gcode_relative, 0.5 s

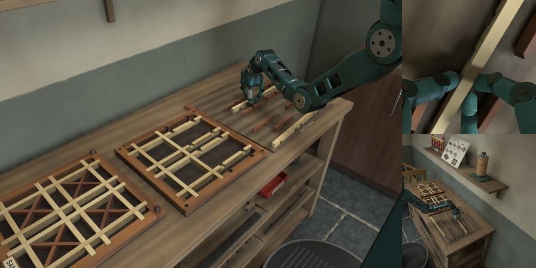R 600 -205 32, -1 -17 -98, -100 5 0, 16, tips 0 -21 153, 12 7 153, -12 7 152. Base. Camera -98 803 745, 57 -56 -60, -70 -71 0

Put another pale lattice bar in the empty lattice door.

G91 G1 X0.0 Y0.0 Z0.0 A0.0 B0.0 C0.0 S4.5
M100 (thumb) 0.0 14.3 -11.9
M100 (index) -24.1 -14.5 -17.4
M100 (middle) 24.6 -13.9 -18.0
